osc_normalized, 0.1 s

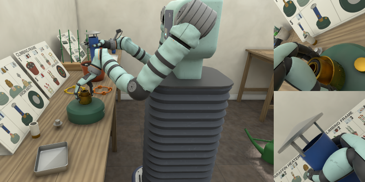R 451 -132 314, 49 87 -4, 87 -49 0, 22, tips 12 21 103, 17 65 107, 3 46 104. L 458 49 107, -1 0 -100, -77 -64 0, 55, tips 12 -6 105, 18 -74 106, 3 -73 106. Base. Camera 246 894 495, -4 -92 -39, -100 3 2

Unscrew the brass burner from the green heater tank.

[-0.001, -0.002, 0.000, 0.000, 0.000, 0.000, 0.84, 0.000, 0.000, 0.000, 0.000, 0.000, 0.000, 0.000, 0.000, 0.000, 0.003, -0.001, 0.006, -0.001, 0.001, -0.260, -0.43, -0.004, 0.012, 0.000, -0.004, -0.008, 0.000, 0.000, -0.013, 0.001, 0.000, 0.000, 0.000]
